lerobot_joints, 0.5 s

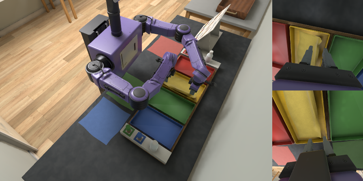R joints 92 13 85 106 -64 -92 125, 377 80 906, 2 15 -99, -8 -99 -15, 36. L joints 89 15 88 71 45 116 12, 571 64 907, 1 15 -99, -8 -98 -15, 35. Torso joints 717. Base. Camera 561 -630 1800, -30 47 -83, 87 50 -3
{"right_j1.pos": 91.9, "right_j2.pos": 13.4, "right_j3.pos": 85.1, "right_j4.pos": 105.9, "right_j5.pos": -63.5, "right_j6.pos": -91.8, "right_j7.pos": 124.8, "right_grip.pos": 39, "left_j1.pos": 88.8, "left_j2.pos": 15.2, "left_j3.pos": 88.5, "left_j4.pos": 71.2, "left_j5.pos": 45.3, "left_j6.pos": 116.3, "left_j7.pos": 12.3, "left_grip.pos": 37, "t1.pos": 717.4, "forward.pos": 0.0, "left.pos": 0.0, "turn_left.pos": 0.0}

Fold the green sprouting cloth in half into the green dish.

{"right_j1.pos": 93.7, "right_j2.pos": 12.6, "right_j3.pos": 85.2, "right_j4.pos": 105.0, "right_j5.pos": -60.5, "right_j6.pos": -93.2, "right_j7.pos": 125.0, "right_grip.pos": 39, "left_j1.pos": 89.3, "left_j2.pos": 16.2, "left_j3.pos": 89.5, "left_j4.pos": 72.1, "left_j5.pos": 46.1, "left_j6.pos": 116.4, "left_j7.pos": 12.0, "left_grip.pos": 37, "t1.pos": 717.4, "forward.pos": 0.0, "left.pos": 0.0, "turn_left.pos": 0.0}
